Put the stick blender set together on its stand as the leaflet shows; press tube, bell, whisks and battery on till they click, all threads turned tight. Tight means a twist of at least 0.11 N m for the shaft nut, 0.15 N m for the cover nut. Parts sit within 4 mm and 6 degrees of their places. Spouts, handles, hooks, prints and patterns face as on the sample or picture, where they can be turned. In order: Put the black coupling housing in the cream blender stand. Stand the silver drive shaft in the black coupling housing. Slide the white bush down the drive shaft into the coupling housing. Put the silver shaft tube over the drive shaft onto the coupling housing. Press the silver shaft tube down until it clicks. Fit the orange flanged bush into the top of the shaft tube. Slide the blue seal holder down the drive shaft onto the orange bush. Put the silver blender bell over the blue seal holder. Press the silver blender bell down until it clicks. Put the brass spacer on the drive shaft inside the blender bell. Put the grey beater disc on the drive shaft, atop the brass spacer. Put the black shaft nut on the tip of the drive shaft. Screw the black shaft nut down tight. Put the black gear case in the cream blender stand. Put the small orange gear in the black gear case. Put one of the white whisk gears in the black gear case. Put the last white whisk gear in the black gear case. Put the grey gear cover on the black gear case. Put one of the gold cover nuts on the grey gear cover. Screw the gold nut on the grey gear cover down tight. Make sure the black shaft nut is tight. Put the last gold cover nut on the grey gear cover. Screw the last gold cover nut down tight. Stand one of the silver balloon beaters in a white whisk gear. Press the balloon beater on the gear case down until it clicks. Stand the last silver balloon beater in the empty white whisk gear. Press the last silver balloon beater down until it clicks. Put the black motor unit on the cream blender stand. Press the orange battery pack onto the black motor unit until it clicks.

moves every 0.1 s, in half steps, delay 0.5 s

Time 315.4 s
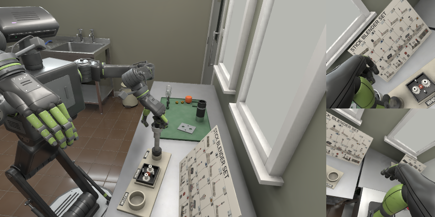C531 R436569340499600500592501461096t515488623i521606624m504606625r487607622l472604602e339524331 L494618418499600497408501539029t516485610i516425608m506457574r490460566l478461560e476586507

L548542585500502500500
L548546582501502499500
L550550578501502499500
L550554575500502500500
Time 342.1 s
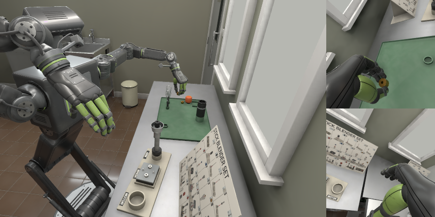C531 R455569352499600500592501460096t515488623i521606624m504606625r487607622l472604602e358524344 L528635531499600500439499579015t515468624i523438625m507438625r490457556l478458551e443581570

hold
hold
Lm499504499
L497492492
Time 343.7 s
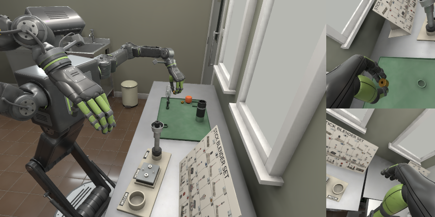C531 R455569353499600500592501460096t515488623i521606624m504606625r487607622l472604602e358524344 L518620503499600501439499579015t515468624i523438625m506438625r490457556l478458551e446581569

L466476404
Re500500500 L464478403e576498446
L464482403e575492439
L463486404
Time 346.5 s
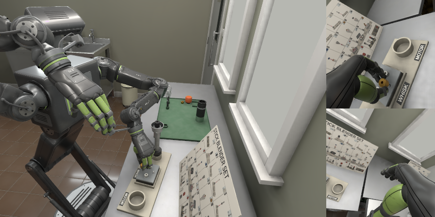C531 R455570352499600500592501460096t515488623i521606624m504606625r487607622l472604602e357524344 L480660400500600501437499578015t515468624i523438625m506438625r490457556l478458551e496608489

L500496506
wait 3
L499504501500500494500
L497510503500500492500
L497514503
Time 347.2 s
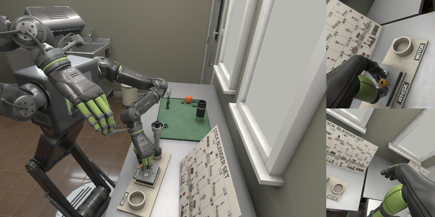C531 R455570352499600500592501460096t515488623i521606624m504606625r487607622l472604602e358524344 L480660400500600501437499578015t515468624i523438625m506438625r490457556l478458551e496608490

L500512503
L500512503
L499512504
hold
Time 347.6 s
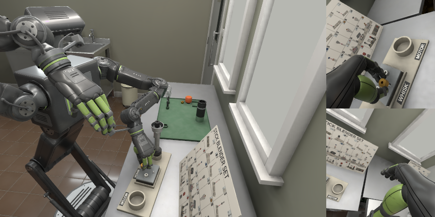C531 R455570352499600500592501460096t515488623i521606624m504606625r487607622l472604602e358524344 L480661400502600501437500578015t515468624i523438625m506438625r490457556l478458551e495608489

hold
L500504503500506506500
L501504501499512510500
L501502501499520507500
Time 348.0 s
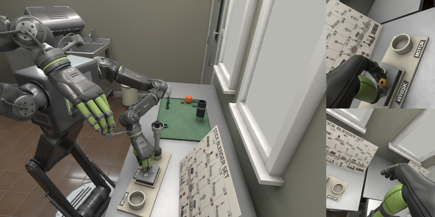C531 R455570352499600500592501460096t515488623i521606624m504606625r487607622l472604602e358524344 L480664400503600501437501578015t515468624i523438625m506438625r490457556l478458551e495610489

L499502501499528504500t500491497i500504498m500502499e506484517
L499502501499534501500
L499502501500536500500
L499500501500534500500
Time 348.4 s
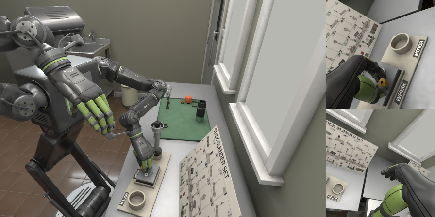C531 R455570352499600500592501460096t515488623i521606624m504606625r487607622l472604602e358524344 L480664400501600501439500579015t515468624i523438625m506438625r490457556l478458551e495610491

L499500501500530500500t500493499i500503500m500502500
L499500501500518500500t500498500i500501500m500501500
Lt500501500i500499500m500499500
Lt500503500i500497500m500497500
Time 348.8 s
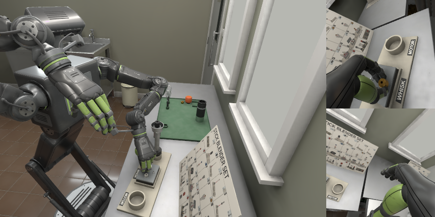C531 R455570352499600500592501460096t515488623i521606624m504606625r487607622l472604602e358524344 L480664400499600500457500590015t514468624i524438624m506438624r490457556l478458551e496606495

hold
hold
Lm500499500r500502502l500501502
Lt501501500i500499500m500498500r500501504l500501503
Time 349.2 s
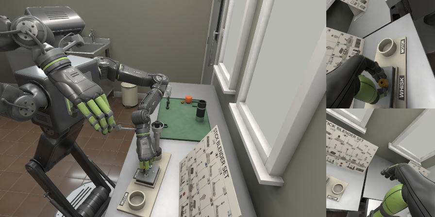C531 R455570352499600500592501460096t515488623i521606624m504606625r487607622l472604602e358524344 L480664400499600500474499596016t514469624i524438625m506438625r490457556l478458551e497604496

L499496501r500502507l501502506
L499484501i500499500m501499500l501501504
L499474501t500495500i499504500m501504500r500501506l501501506
L500474503t500495500
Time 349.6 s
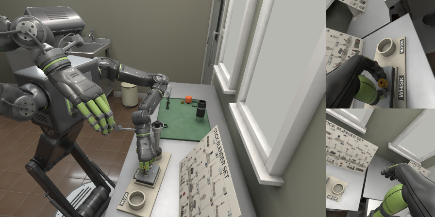C531 R455570352499600500592501460096t515488623i521606624m504606625r487607622l472604602e357524344 L480664400499600500474499596021t514472624i524435625m506435625r490457556l478458551e497604496

L500482503m500504500
Lt501497499i500501500m500501500l501500500
Lt501493498i500502499m500503499r500500498l500500498
Lt500499500i500499500m500501500r500501500l500500499
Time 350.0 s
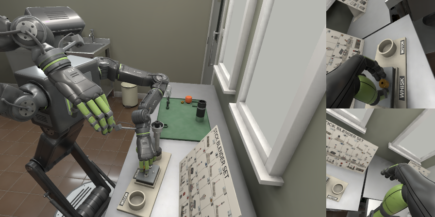C531 R455570352499600500592501460096t515488623i521606624m504606625r487607622l472604602e357524344 L480662400499600500474499596022t515472624i524435625m506435625r490459563l478460557e497603496

L497498503t500496499i500501499m500502499r500500499l500500499
Lt499500501i500502501m500503501r500500501l500500501
Lt500499501r500500501
Lt500499501m500503501
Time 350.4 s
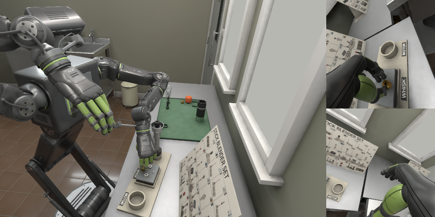C531 R455570352499600500592501460096t515488623i521606624m504606625r487607622l472604602e357524344 L480660400499600500474499596012t515465623i523439625m507438625r490459565l479461559e498601496

Lt500501500m500501500
Lt500495499i500503499m500503499r500500499l501500499
Lt500499500i500503500m500501500r500500501l501500500
Lt500497499i500502499m500502499r501500500
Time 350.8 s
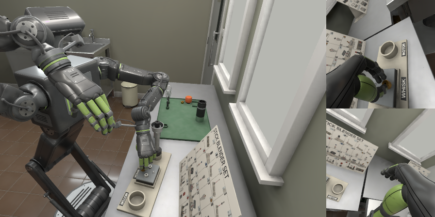C531 R455570352499600500592501460096t515488623i521606624m504606625r487607622l472604602e357524344 L480660400499600500474499596007t515464624i523440625m507442625r490460565l478461559e498602496

Lt501494498i500503499m499503499r500499498l500500498
Lt500501500i500501500m500500501r500499500l500500501
Lt500503501i500500501m500499501r500500501l500500501
hold
hold
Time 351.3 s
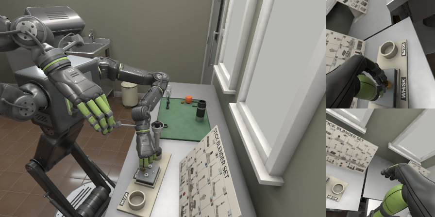C531 R455570352499600500592501460096t515488623i521606624m504606625r487607622l472604602e357524344 L480660400499600500474499596002t515461624i523443625m507444625r490460566l479461559e498602496

L501498501499486501500e500498494
L501498501499468501500
L499498501500444500500
L497498500500424500500
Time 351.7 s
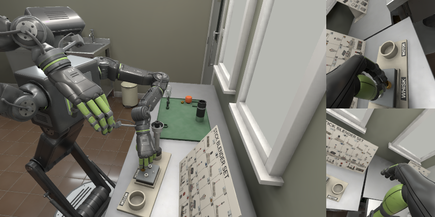C531 R455570352499600500592501460096t515488623i521606624m504606625r487607622l472604602e357524344 L480660400499600500474499596001t515461624i523445625m506445625r490460566l479461560e498602496

L499496499499414499500
L497498500500412500500e481532425
L497498500500412500500
L499498501501416499500
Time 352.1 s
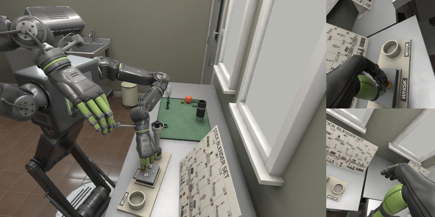C531 R455570352499600500592501460096t515488623i521606624m504606625r487607622l472604602e357524344 L480660400498600500458499591003t515462624i523444625m506444625r490460566l479461560e497604494

L497498503501434499500e476520439
L499500501501460499500e489498460
L500508503501492499500e504482487
L500516503500524500500e513480516
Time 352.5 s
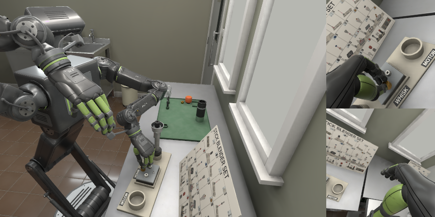C531 R455570352499600500592501460096t515488623i521606624m504606625r487607622l472604602e358524344 L480660400498600499412498548003t515462624i523444625m506444625r490460566l479461560e493612479

L500512506500556500500e523474545
L497510506501578501500m500497502e523484568
L499510504501588501500
L500510506501590501500t498500501m500496503
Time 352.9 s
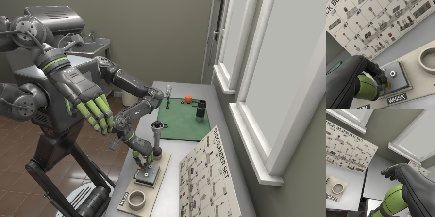C531 R455570352499600500592501460096t515488623i521606624m504606625r487607622l472604602e358524344 L480660399499600499400499508003t515462624i523444625m506444625r490460566l479461560e490613471

L500510506500590500500m501495503
L500510506500588500500e512464557
L501510507500566500500m501494503
L503508506500542500500
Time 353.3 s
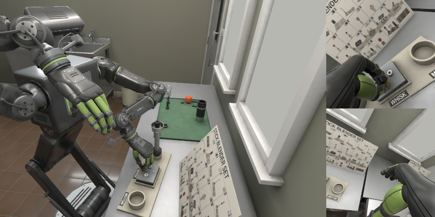C531 R455570352499600500592501460096t515488623i521606624m504606625r487607622l472604602e358524344 L480661399499600499414499550002t516462624i523444625m506447624r490460566l479461560e495608483

L501500504500508500500t498501500m500494504
L501492504500476500500m500493504
L500492503500446500500
L499494501500426500500e491530455
